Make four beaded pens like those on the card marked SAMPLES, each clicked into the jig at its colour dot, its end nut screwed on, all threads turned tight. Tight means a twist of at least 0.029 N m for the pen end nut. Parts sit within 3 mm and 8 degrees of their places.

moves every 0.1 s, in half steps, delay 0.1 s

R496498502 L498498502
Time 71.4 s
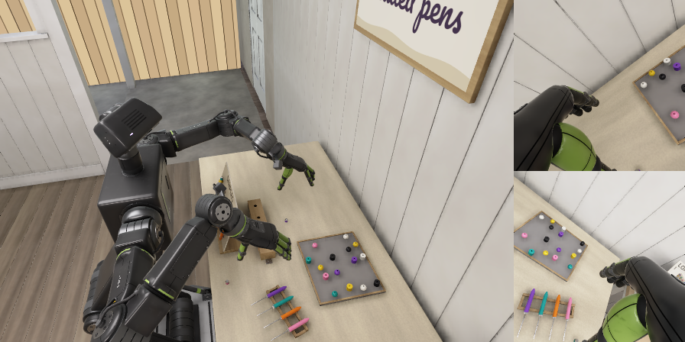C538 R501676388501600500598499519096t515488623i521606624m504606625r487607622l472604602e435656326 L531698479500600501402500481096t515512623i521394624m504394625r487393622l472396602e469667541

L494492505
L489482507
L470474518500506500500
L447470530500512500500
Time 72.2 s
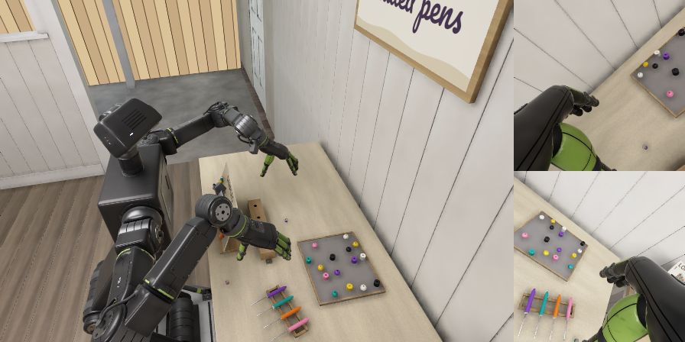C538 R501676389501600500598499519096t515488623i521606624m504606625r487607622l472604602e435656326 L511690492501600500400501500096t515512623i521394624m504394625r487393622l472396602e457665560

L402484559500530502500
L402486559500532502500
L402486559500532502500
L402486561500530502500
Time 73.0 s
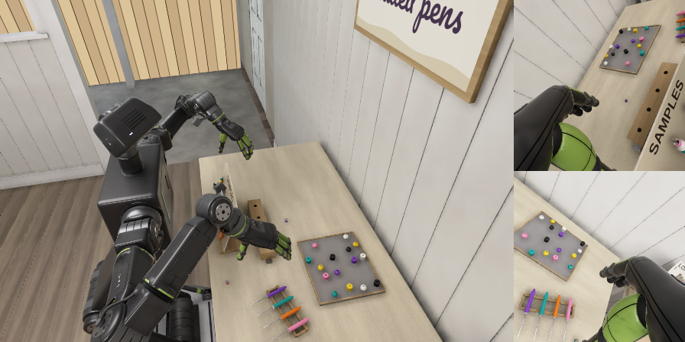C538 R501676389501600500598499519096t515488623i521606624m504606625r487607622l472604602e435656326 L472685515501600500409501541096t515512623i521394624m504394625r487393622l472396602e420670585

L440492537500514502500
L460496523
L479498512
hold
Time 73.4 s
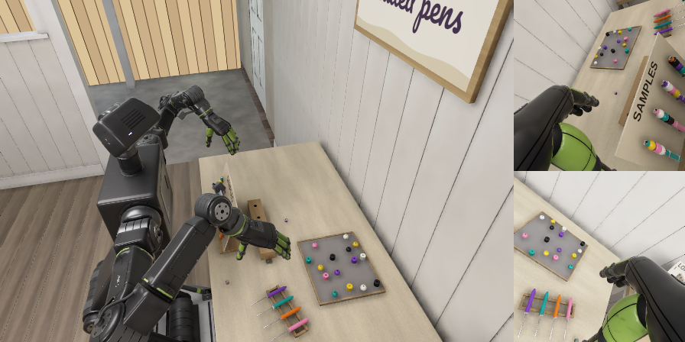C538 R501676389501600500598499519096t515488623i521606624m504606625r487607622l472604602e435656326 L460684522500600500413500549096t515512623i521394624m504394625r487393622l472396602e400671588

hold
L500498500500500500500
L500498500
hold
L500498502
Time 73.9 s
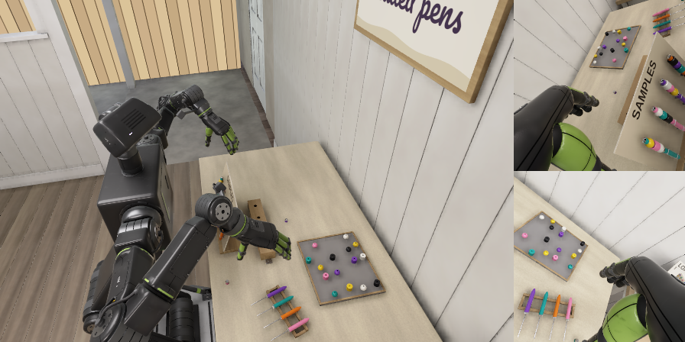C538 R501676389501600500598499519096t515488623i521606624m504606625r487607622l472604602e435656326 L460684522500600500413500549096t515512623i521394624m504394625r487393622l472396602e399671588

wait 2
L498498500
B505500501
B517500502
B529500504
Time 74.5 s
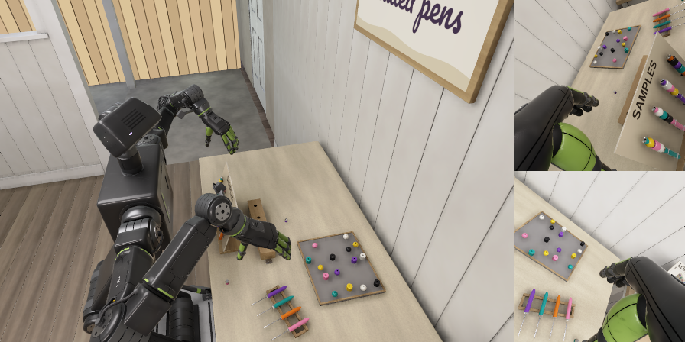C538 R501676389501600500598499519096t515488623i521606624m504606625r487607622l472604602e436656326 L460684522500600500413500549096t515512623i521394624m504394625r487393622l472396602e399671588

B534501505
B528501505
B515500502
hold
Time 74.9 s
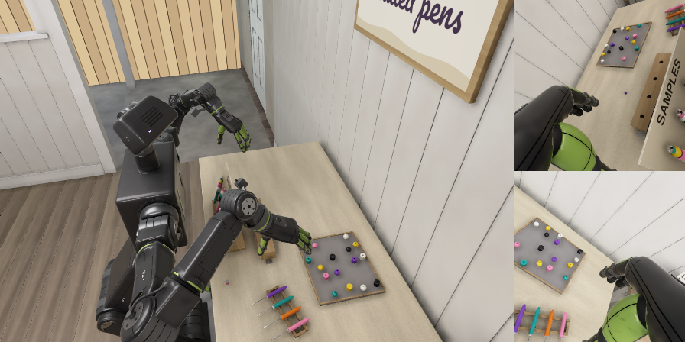C538 R517676393500600500598500521096t515488623i521606624m504606625r487607622l472604602e450655330 L474684526499600500412499548096t515512623i521394624m504394625r487393622l472396602e410671591

hold
hold
hold
hold
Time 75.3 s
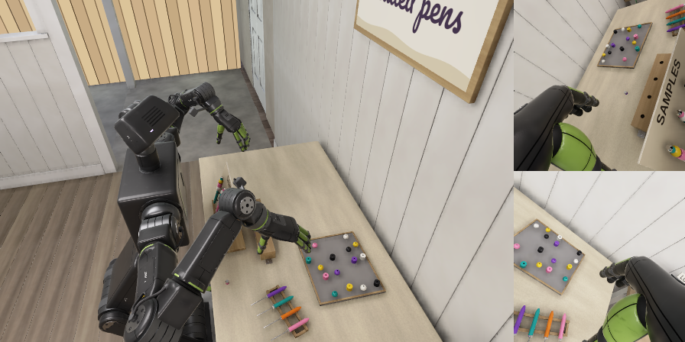C538 R514675392502600501598498521096t515488623i521606624m504606625r487607622l472604602e450657329 L470683525501600500412501548096t515512623i521394624m504394625r487393622l472396602e410671591

hold
hold
hold
hold
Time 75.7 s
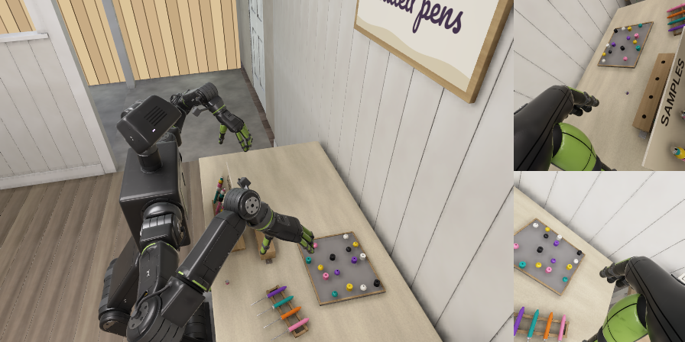C538 R516676393501600500598499521096t515488623i521606624m504606625r487607622l472604602e450656330 L473684526500600500412500548096t515512623i521394624m504394625r487393622l472396602e410671591

hold
R500500502502502502500
R500502504506504503500
R501506508508508503500
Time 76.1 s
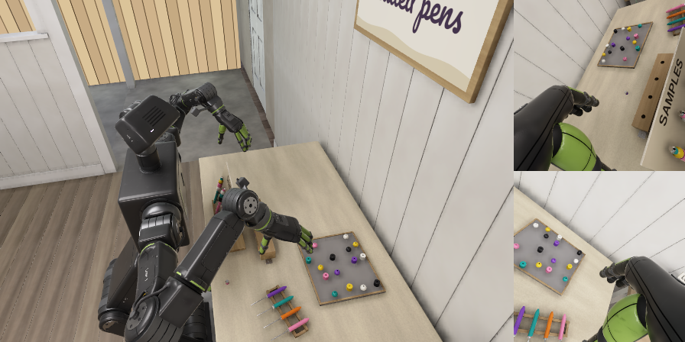C538 R516676393500600501598499520096t515488623i521606624m504606625r487607622l472604602e450656330 L472684526500600500412500548096t515512623i521394624m504394625r487393622l472396602e410671591

R499508510513512505500
R499510512517516508500
R500510514523520509500
R500512516525524511500e508520497
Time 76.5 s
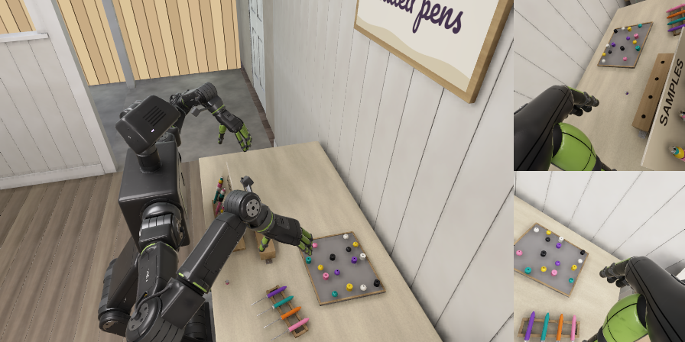C538 R516678395497599511599502512096t515488623i521606624m504606625r487607622l472604602e451657329 L472684526500600500412500548096t515512623i521394624m504394625r487393622l472396602e410671591

R500514518530526515500e510522499
R500516520532530518500e508522497
R500516520535534520500
R500518520535538522500
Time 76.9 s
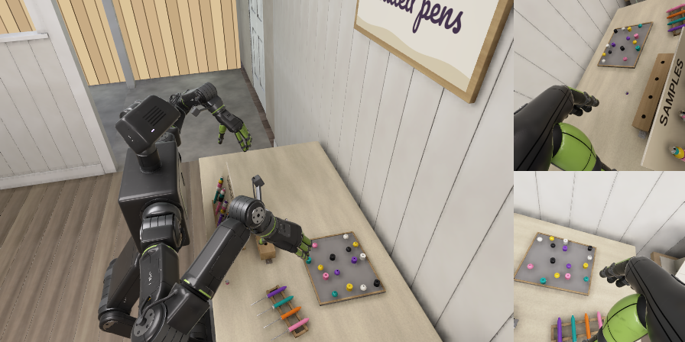C538 R516681400490594533599513494096t515488623i521606624m504606625r487607622l472604602e452661329 L472684526500600500412500548096t515512623i521394624m504394625r487393622l472396602e410671591

R502518520537542524500
R502518520539546528500
R502518518542548531500
R504520516542550533500
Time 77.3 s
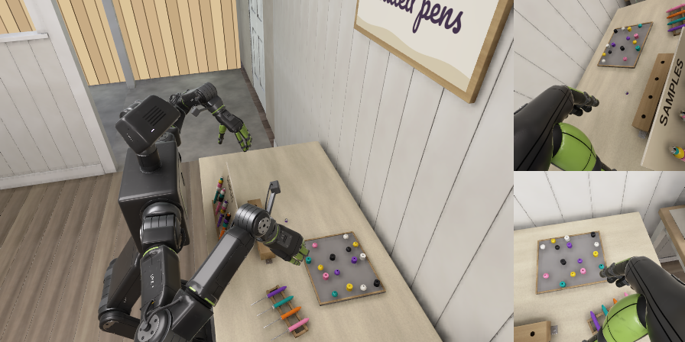C538 R516684406488578561589536471096t515488623i521606624m504606625r487607622l472604602e453665328 L472684526500600500412500548096t515512623i521394624m504394625r487393622l472396602e410671591

R506520513542554537500
R505522509541556540500
R505524507541558544500
R504526504539560546500e494530497
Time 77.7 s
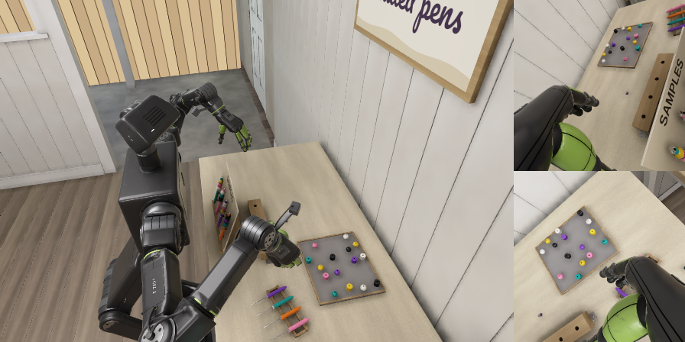C538 R518688409499553585559569458096t515488623i521606624m504606625r487607622l472604602e452672328 L472684526500600500412500548096t515512623i521394624m504394625r487393622l472396602e410671591

R504526500538562548500e490524497
R502530496538562552500e486524498
R499530494536562552500e481526496
R497530490534562554500e479526496
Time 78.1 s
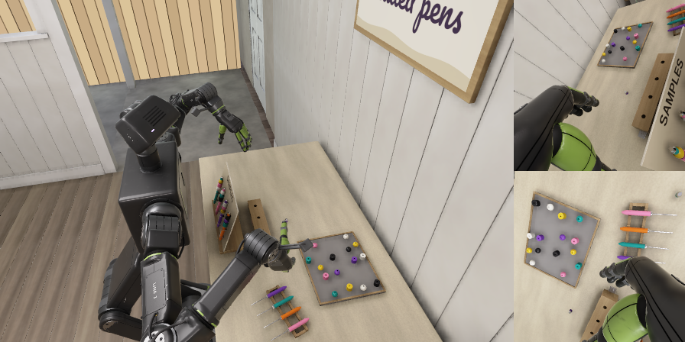C538 R520694410529528591503595469096t515488623i521606624m504606625r487607622l472604602e449680327 L472684526500600500412500548096t515512623i521394624m504394625r487393622l472396602e410671591

R495534489532562555500e480526498
R494534487530560555500e480524498
R490534487529558557500e477522497
R488534485529558557500e478520499
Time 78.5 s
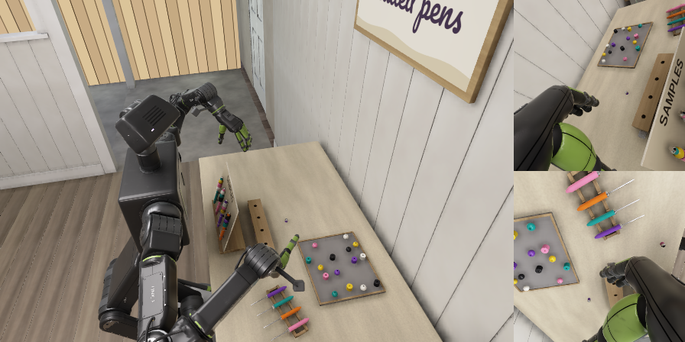C538 R520701407555525580461592497096t515488623i521606624m504606625r487607622l472604602e446684327 L472684526500600500412500548096t515512623i521394624m504394625r487393622l472396602e410671591

R484534486526556555500e478518500
R482532486524552554500e478514500
R480530486522548552500e478510500
R481528488520546550500
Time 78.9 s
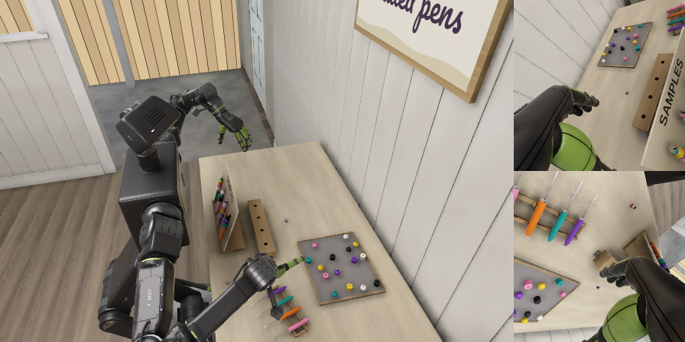C538 R518709403571538560434566536096t515488623i521606624m504606625r487607622l472604602e441688327 L472684526500600500412500548096t515512623i521394624m504394625r487393622l472396602e410671591

R481526490519544546500
R479522490517540544500
R479520490515536543500e478504499
R481518492514534537500e480500500
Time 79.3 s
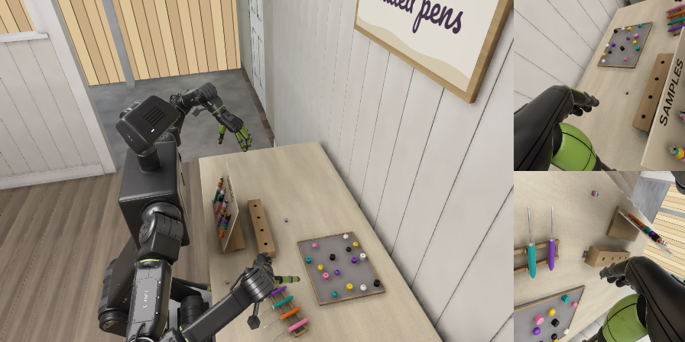C538 R514715400570557543433534566096t515488623i521606624m504606625r487607622l472604602e436691327 L472684526500600500412500548096t515512623i521394624m504394625r487393622l472396602e410671591

R483514494512530533500
R485510496511524529500
R488510497509520525500
R490508497506516519500
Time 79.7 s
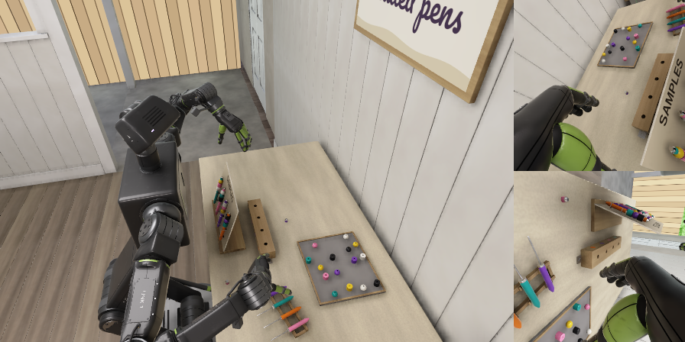C538 R510719398562570534443510582096t515488623i521606624m504606625r487607622l472604602e432692327 L472684526500600500412500548096t515512623i521394624m504394625r487393622l472396602e410671591

R492504499506512515500
R494502499503508510500
R496502500501506506500
R498500500500502502500
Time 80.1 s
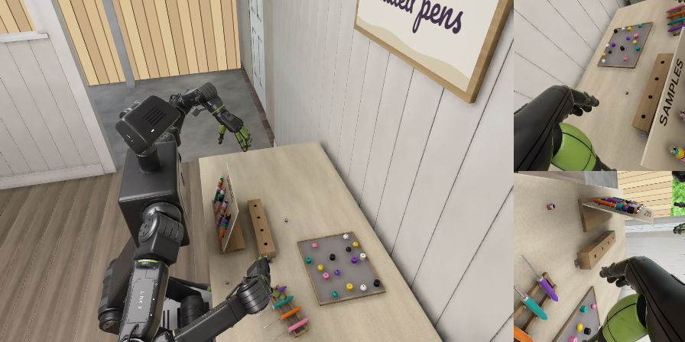C538 R508721397557576531451501587096t515488623i521606624m504606625r487607622l472604602e431692327 L472684526500600500412500548096t515512623i521394624m504394625r487393622l472396602e410671591

hold
hold
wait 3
R500496502
hold
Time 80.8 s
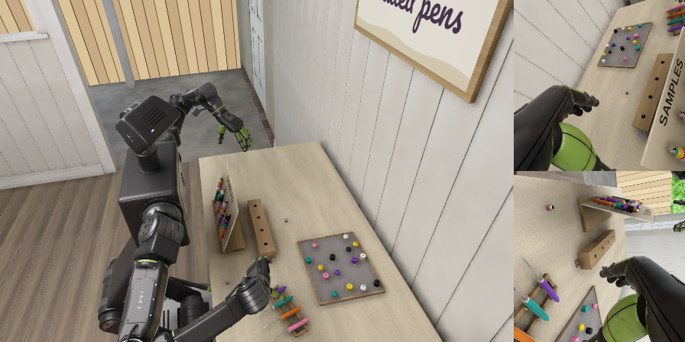C538 R507721397556577531452500588096t515488623i521606624m504606625r487607622l472604602e430692327 L472684526500600500412500548096t515512623i521394624m504394625r487393622l472396602e410671591

hold
hold
R504502498
R517508488
R531518474e516508502
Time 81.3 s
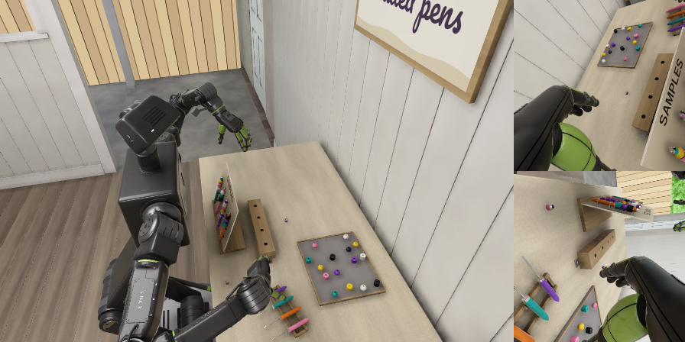C538 R508722396556577531452500588096t515488623i521606624m504606625r487607622l472604602e431692327 L472684526500600500412500548096t515512623i521394624m504394625r487393622l472396602e410671591

R542526463e521516504
R542528461e521516504
R533522470e518508502
R516510484e508504501
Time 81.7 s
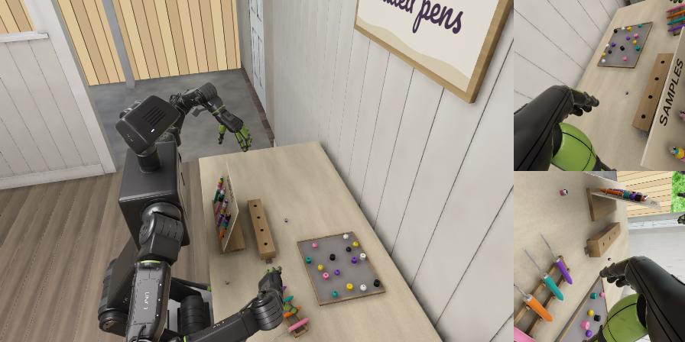C538 R517727388556577531452500588096t515488623i521606624m504606625r487607622l472604602e436695328 L472684526500600500412500548096t515512623i521394624m504394625r487393622l472396602e410671591

Re502504502
R500500500
hold
hold
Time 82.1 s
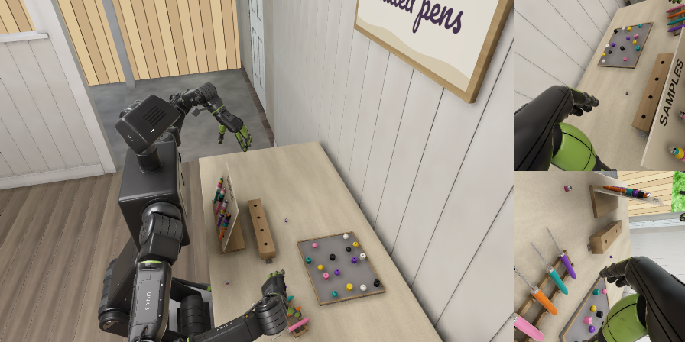C538 R518728388556577531452500588096t515488623i521606624m504606625r487607622l472604602e436695328 L472684526500600500412500548096t515512623i521394624m504394625r487393622l472396602e410671591

Rm500499500
Ri498500500m500488501r500494501l500499500
Ri496500500m500457488r500467498l502482507
Ri495500500m502442464r502438474l505451500
Ri496500500m502454454r502443453l507437475
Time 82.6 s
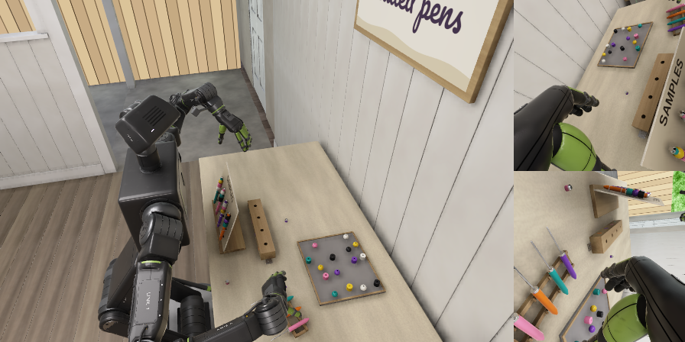C538 R518728388556577531452500588089t515488623i518605624m504578621r487587622l473595606e436695328 L472684526500600500412500548096t515512623i521394624m504394625r487393622l472396602e410671591

Rm502478464r503467451l505454453
Rr502492471l503482460
Rm500498493l500499479
Rm500500495l501500496
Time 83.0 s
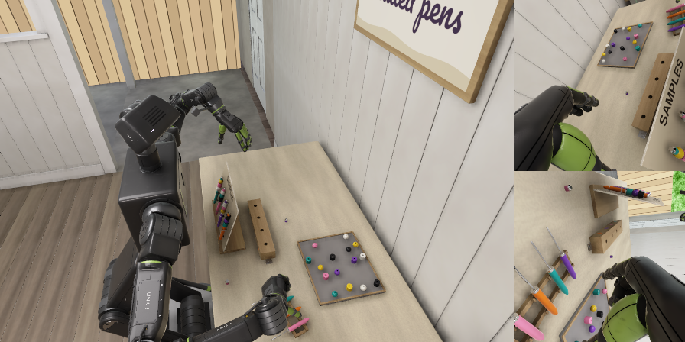C538 R518728388556577531452500588072t515488623i515605624m506543578r490540571l478538564e436695328 L472684526500600500412500548096t515512623i521394624m504394625r487393622l472396602e410671591

Rt500510501i500485501r500501496l501501496 L500494504
R500502502t500512501i500483501 L499486508500498500500
R500514502t500513501i500485501l500501498 L498476520500492500500
R498534500t500512500i500487500 L498470538500484500500
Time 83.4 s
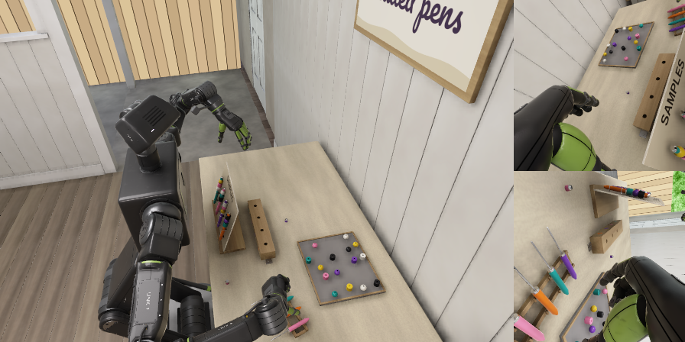C538 R518729388556577531452500588055t515498624i515590625m506544574r490540567l479539560e436695328 L472682527500600500411500546096t515512623i521394624m504394625r487393622l472396602e410671591

R498552500500500498500t500513500i500486500r500500499 L499470559500474500500
R500560502t500513500i500488500 L498476571500466500500
R500554502t500512500i500488500 L497480579500464500500
R500538500t500511500i500490500 L497482581500462500500
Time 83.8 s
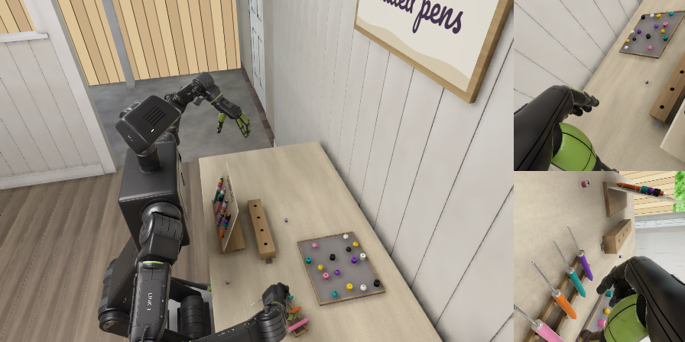C538 R518742388557576531452500588031t515514624i515575625m506544574r490540566l479539560e436697329 L472676542500600500403500524096t515512623i521394624m504394625r487393622l472396602e402670591

R500522500t500509500i500495500 L499486581500462500500
Rt500509500i500496500 L499488581502462500500
Rt500501499i500496499 L499488581502462502500
Rt500502500i499498500 L499490581502462502500
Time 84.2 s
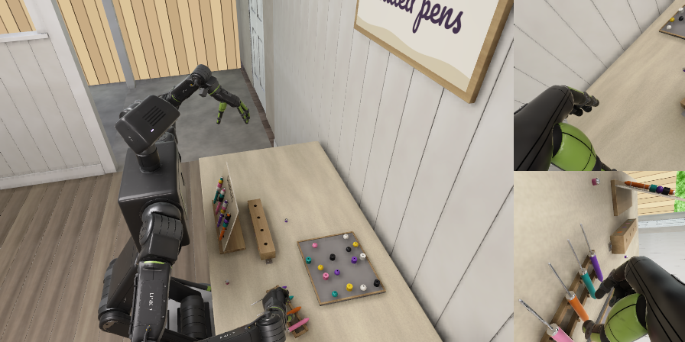C538 R518745388557576531452501588018t515523624i516569625m506544574r490540566l479539560e436697329 L472673558500600500400500498096t515512623i521394624m504394625r487393622l472396602e396671590

Rt500502499i500497499 L499490579500464500500
Rt501509499i501493499m500500498r500500498l500500498 L498490573500470500500
Rt500501500i500499500m500500501r499500500l500499500 L499492561502478500500
Rt500504499i500496499m500500499r500500499l500500499 L501496542502488500500
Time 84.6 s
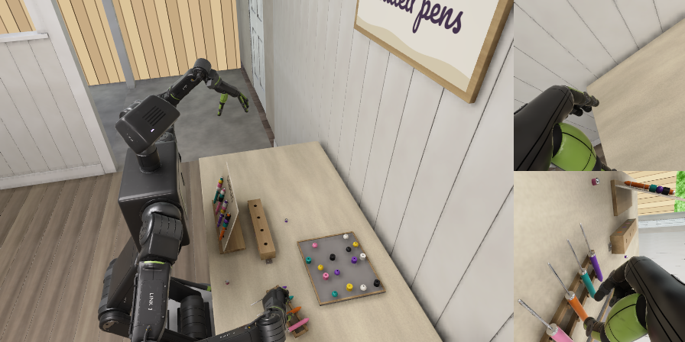C538 R518744388557576531452501588011t516528623i516563624m506544573r490540565l479539559e436697329 L471671574500600499403500474096t515512623i521394624m504394625r487393622l472396602e393671589

R500500500t499498501i499505501m500500501r500500501l500500501 L499500524502494500500
L499500510
Rm500500501
hold
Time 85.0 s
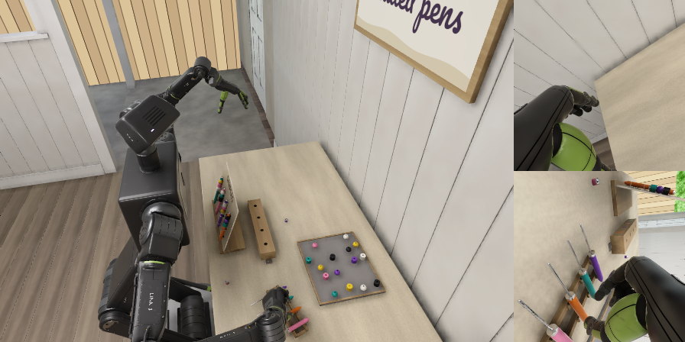C538 R518745388557576531452501588014t515526624i515567625m506544574r490540566l478539560e436697329 L471671579500600500405500470096t515512623i521394624m504394625r487393622l472396602e391671589

hold
hold
hold
L502498498
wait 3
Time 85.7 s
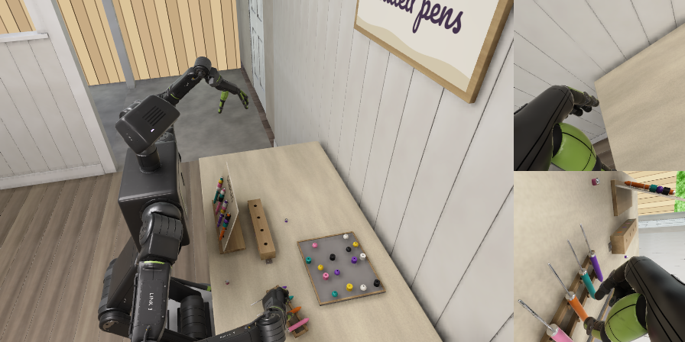C538 R518745388557576531452501588014t515526624i515567625m506544574r490540566l478539560e436697329 L471671578500600500405500470096t515512623i521394624m504394625r487393622l472396602e392671589

R502506498502502498500
R504514498
R504522498
R502528500
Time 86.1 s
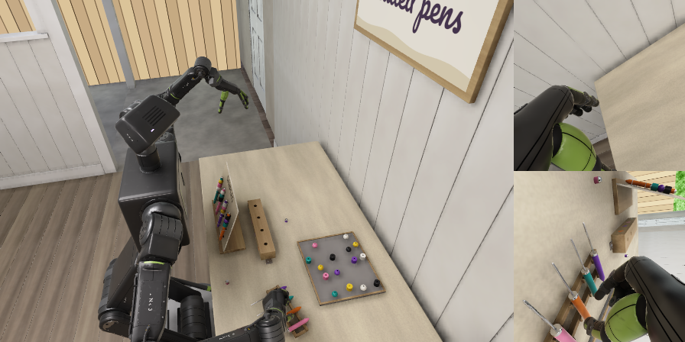C538 R519746388558575531453500588014t515526624i515567625m506544574r490540566l478539560e436698329 L471671578500600500405500470096t515512623i521394624m504394625r487393622l472396602e392671589

R500524500 L502500500
R500518500
hold
R500502500
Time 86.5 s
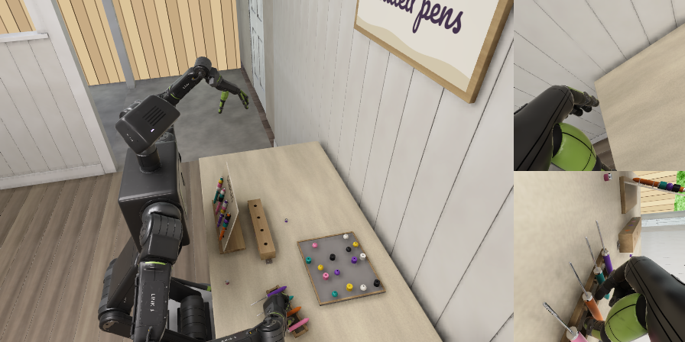C538 R519751388558575531453500588014t515526624i515567625m506544574r490540566l478539560e436699329 L471671578500600500405500470096t515512623i521394624m504394625r487393622l472396602e392671589

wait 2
Rt500506500i500495500
hold
Ri500495500
Rt500505500i500495500
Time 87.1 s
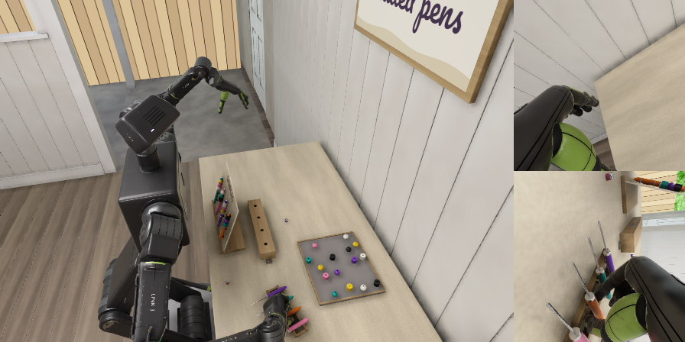C538 R519752388558575531453500588009t515530624i515564626m506543574r490540566l478539560e436699329 L471671578500600500405500470096t515512623i521394624m504394625r487393622l472396602e392671589

Rt500504500i500495500
Rt500504500i501495500
Rt500505500i501494500
Rt500504499i500495499
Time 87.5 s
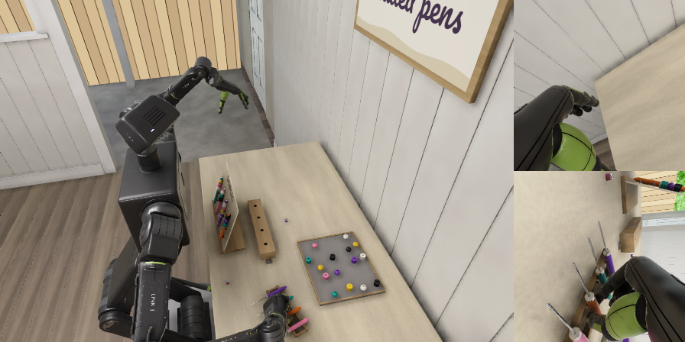C538 R519752388558575531453500588002t515534625i516560626m506543574r490540566l478539560e436699329 L471671578500600500405500470096t515512623i521394624m504394625r487393622l472396602e392671589

Rt501509497i501490496m500500498r500500498l501500498
Rt502514495i503486494m500500497r500500497
Rl501500497
Rt501516495i502486495m500500497r500500497l501500497e491532511
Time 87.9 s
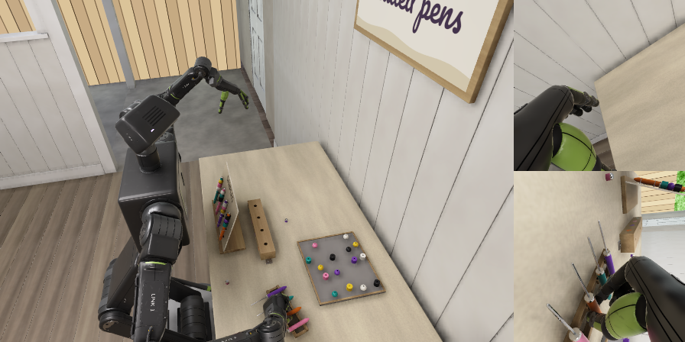C538 R519752388558575531453500588000t515535625i516558625m506544573r490540565l479539558e436699329 L471671578500600500405500470096t515512623i521394624m504394625r487393622l472396602e392671589

Ri501485495m500500497r500500497e484558522
Rt502515495m500500497r500500497l500500498e485566528
Rm500500497r500500497l500500498e489564531
R500498502e494560533
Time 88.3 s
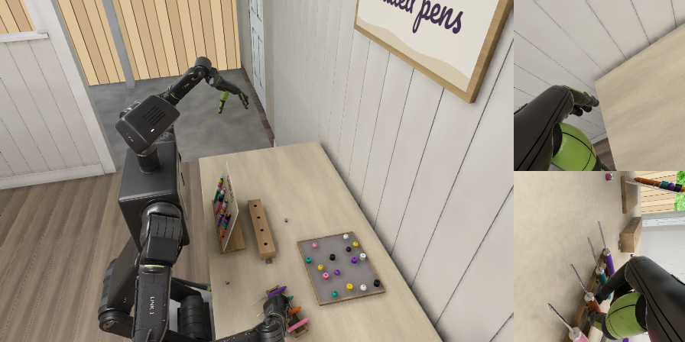C538 R519752388558575531453500588000t514536624i516558626m506544569r490540561l479539555e434709333 L471671578500600500405500470096t515512623i521394624m504394625r487393622l472396602e392671589

R500490502m500500497r500501497l500501498e499536522
R500480502e503508506
R501466512498500504500e513486492
R501456528495500511500m500500497r499501498l500501498e528474485
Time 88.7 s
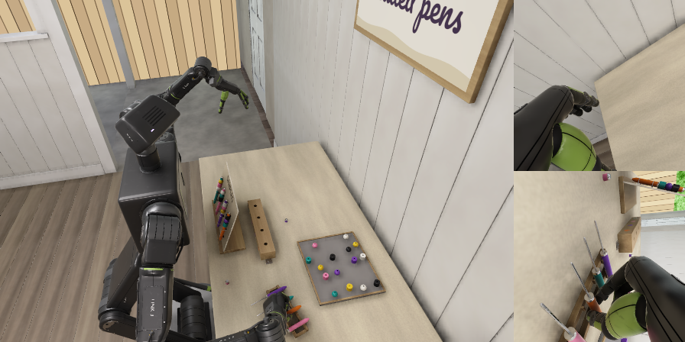C538 R519750388558575531453500588000t515536624i516558626m506544566r490541558l479540553e433717338 L471671578500600500405500470096t515512623i521394624m504394625r487393622l472396602e392671589

R503456546492502519500
R506466554487502528500
R506474554486502534500m500501499r500502499l500501500
R504478552486504534500e582478509
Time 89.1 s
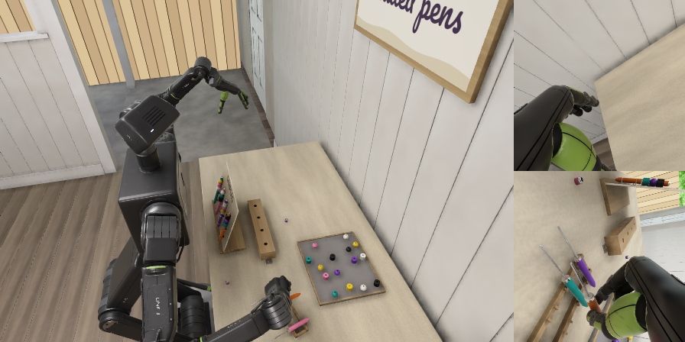C538 R519742397547584525453500588000t515536624i516558626m506544563r490541556l478541551e444709334 L471671578500600501405500470096t515512623i521394624m504394625r487393622l472396602e392671589

R504478552488504534500e582512531
R504480556488502534500
R506482556486502534500
R507482558486502534500
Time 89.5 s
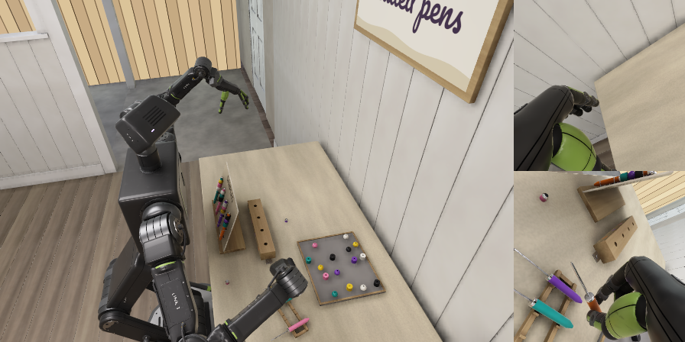C538 R519738409521597513456498590000t515536624i516558626m506545563r490543556l478542551e466710343 L472671578500600501405500470096t515512623i521394624m504394625r487393622l472396602e392671589

R505482558486502534500
R504482556484502534500
R504484556484502532500
R504486556485504532500e563492561
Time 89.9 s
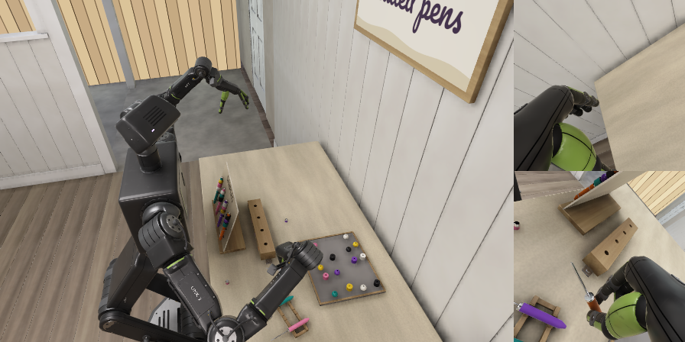C538 R519735420499600502458497591000t515536624i516558626m506545563r490543556l478542551e479712354 L472671579500600501405500470096t515512623i521394624m504394625r487393622l472396602e392671589

R502488556486504534500e560474554
R502486556486502534500e558466552
R504488554486502534500e554466554
R504490554486504534500e549466557
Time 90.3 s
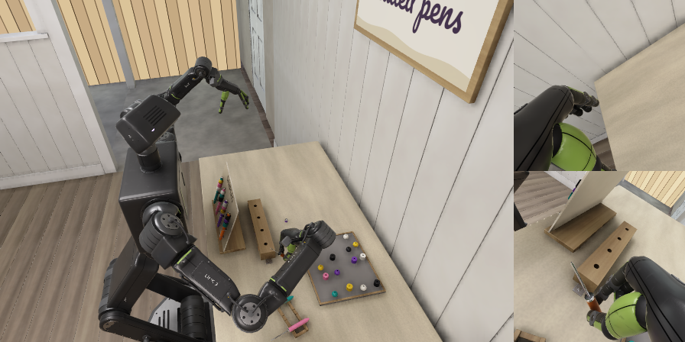C538 R519732432474596491460498592000t515536624i516558626m506545563r490543556l478542551e493708366 L472671579500600500405500470096t515512623i521394624m504394625r487393622l472396602e392671589

R502488554486504534500e543472564
R502488556486502534500e538474568
R502492554485502532500e536472570
R502492554485504532500e531474575
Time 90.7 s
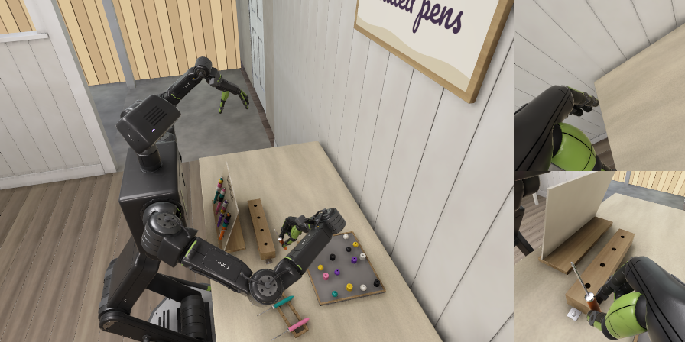C538 R519730444449584481462498593000t515536624i516558626m506545563r490543556l478542551e502702380 L472672579500600500405500470096t515512623i521394624m504394625r487393622l472396602e392671589

R502494554487504530500e525478578
R502494556491502525500e519482580
R499498546494500517500e511490565
R498500532497500506500
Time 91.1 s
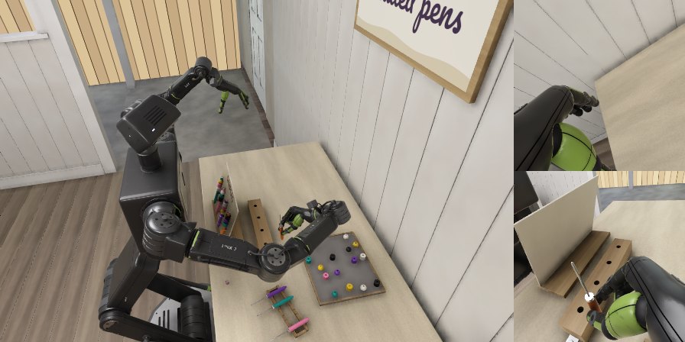C538 R519728456431568474464500593000t515536624i516558626m506545563r490543556l478542551e508697397 L472672579500600500405500470096t515512623i521394624m504394625r487393622l472396602e392671589

R498502514
hold
R498498498500500500500
R498498498
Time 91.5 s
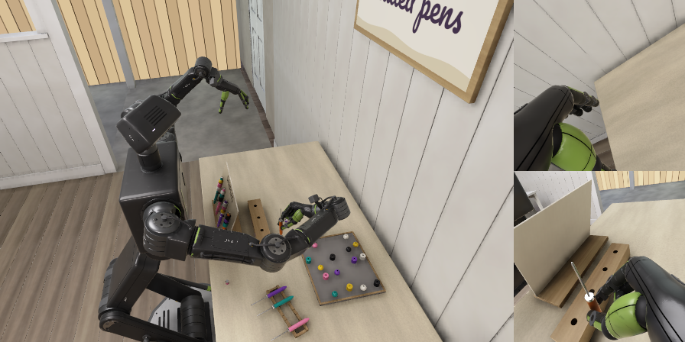C538 R518728461429565473464500593000t515536624i516558626m506545563r490543556l478542551e508696403 L472671579500600500405500470096t515512623i521394624m504394625r487393622l472396602e392671589

Rt504514495
R496498496
R491498495
R481498490502500502500
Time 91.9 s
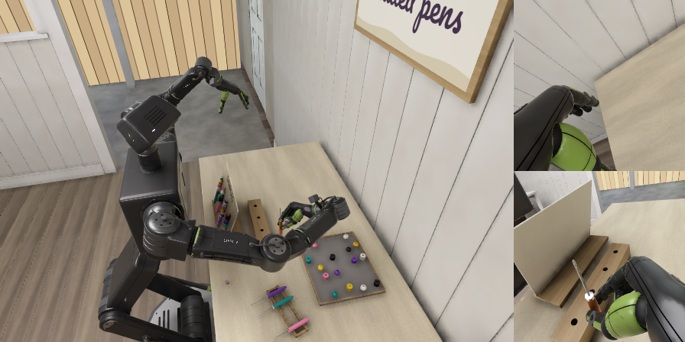C538 R518728461429565473464500593000t516536624i516558626m506545563r490543556l478542551e508696402 L472671579500600500405500470096t515512623i521394624m504394625r487393622l472396602e392671589

R472500485
R464502482t501514495
R456502481500500502500
R456504481500502504500
